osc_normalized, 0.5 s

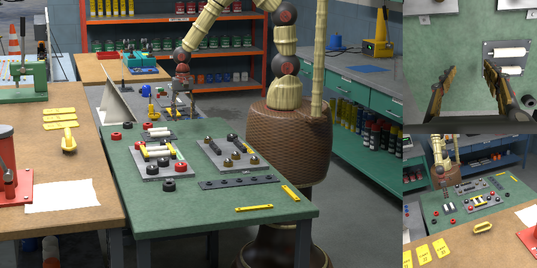R 467 -148 90, -1 1 -100, 100 -5 -1, 68. Base. Camera 1176 2330 832, -29 -91 -31, -95 31 0

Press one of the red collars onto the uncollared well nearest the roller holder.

[0.489, -0.539, -0.003, 0.000, 0.000, 0.000, -0.03, 0.000, 0.000, 0.000]
